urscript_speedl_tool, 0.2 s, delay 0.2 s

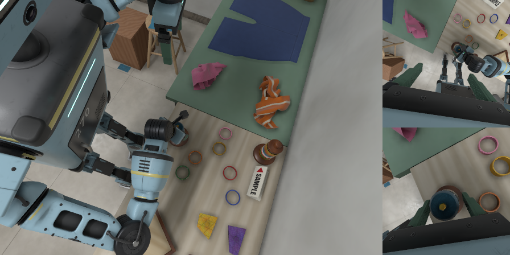R -27 770 307, 26 90 35, 79 1 -62, 75. L -33 383 398, 0 100 0, -18 0 -98, 110. Base. Camera 1641, 3 92 39, 100 -4 0

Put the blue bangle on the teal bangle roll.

speedl(in_tool([-0.122, 0.010, -0.091, 0.00, 0.00, 0.00]), a=5) # right
rq_move(82) # right
speedl(in_tool([0.000, 0.000, 0.000, 0.00, 0.00, 0.00]), a=5) # left
rq_move(0) # left
set_base([0.000, 0.000, 0.00])
